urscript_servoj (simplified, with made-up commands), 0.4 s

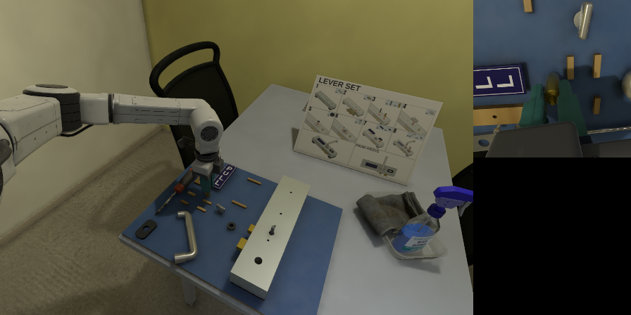R joints -19 71 101 89 -70 -79 39, 730 -241 813, 0 0 -100, -92 40 0, 16. Torso joints 440. Base. Camera 165 -265 1415, 76 -8 -65, -5 -100 6
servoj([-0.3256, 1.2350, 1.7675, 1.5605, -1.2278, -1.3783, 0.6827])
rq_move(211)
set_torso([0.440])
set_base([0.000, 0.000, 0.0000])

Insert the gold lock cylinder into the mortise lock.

servoj([-0.2794, 1.2841, 1.7278, 1.7206, -1.2575, -1.4612, 0.5195])
rq_move(255)
set_base([0.000, 0.000, -0.0002])
